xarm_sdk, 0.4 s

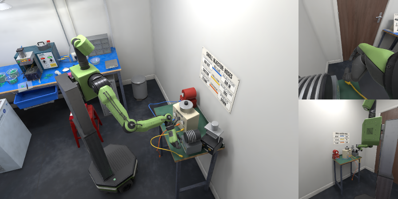R 363 -666 948, 32 -46 -83, -77 -63 5, 15, tips 17 26 106, 17 68 107, 7 44 75, -10 40 66. Base. Camera -265 -1254 2131, 42 63 -65, 79 -60 -7
arm.set_servo_cartesian([363.4, -666.3, 948.1, 176.3, -33.8, -48.6])
arm.set_gripper_position(131)
arm.move_thumb(17.3, 26.0, 106.4)
arm.move_index(17.2, 67.7, 107.4)
arm.move_middle(6.5, 43.9, 74.7)
arm.move_ring(-10.0, 40.1, 66.1)
base.move(0.0, 0.0, 0.0)

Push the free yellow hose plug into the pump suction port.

arm.set_servo_cartesian([363.5, -665.8, 933.4, 176.1, -33.9, -48.6])
arm.set_gripper_position(133)
arm.move_thumb(17.6, 25.7, 106.4)
arm.move_index(17.1, 67.5, 107.4)
arm.move_middle(6.5, 44.0, 74.8)
arm.move_ring(-10.0, 40.5, 65.9)
